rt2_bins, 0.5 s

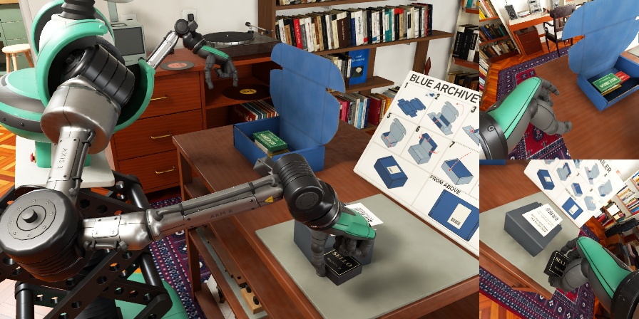R 361 -530 821, -1 0 -100, 99 13 -1, 30, tips 15 17 124, 15 81 125, 6 44 64, -10 41 57, -22 40 51. L 501 274 891, -8 -46 -88, -99 15 1, 44, tips 15 -6 124, 15 -87 126, 6 -43 74, -10 -40 66, -21 -39 60. Base. Camera -4 -962 1298, 37 81 -46, 91 -42 -2

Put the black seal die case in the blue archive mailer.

0 160 208 151 127 127 123 214 128 128 128 128 128 128 128 129 128 128 129 127 128 129 127 128 128 128 128 128 128 140 128 128 128 128 128 128 128 128 128 128 128 128 128 128 128 128 128 128
